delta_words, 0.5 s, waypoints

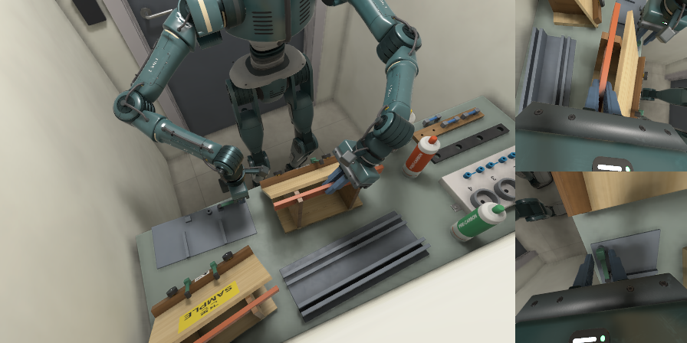R -133 790 387, -1 100 1, 32 1 -95, 28. L 121 649 331, -55 81 -18, -32 -1 95, 9. Base. Camera 842, -8 86 51, 100 10 0

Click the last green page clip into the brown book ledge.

R right 1 down 17 tipaway 0 L down 1 tipaway 0 close 9 B500500500
